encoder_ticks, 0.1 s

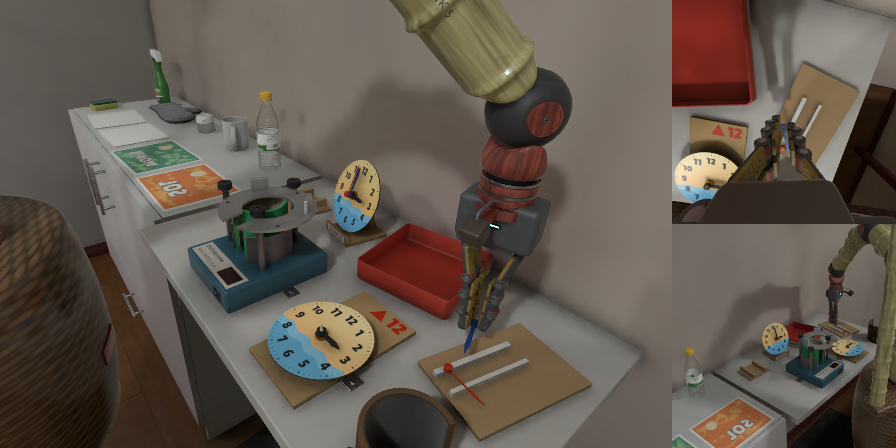R joints 13 37 28 68 0 46 -48, 702 -157 75, 1 0 -100, 58 -81 1, 9. Torso joints 262. Camera 389 -516 452, 25 84 -49, 96 -27 2
2194,2468,2370,2823,2047,2570,1497,9,262

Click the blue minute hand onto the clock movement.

2194,2429,2388,2866,2049,2552,1787,0,262
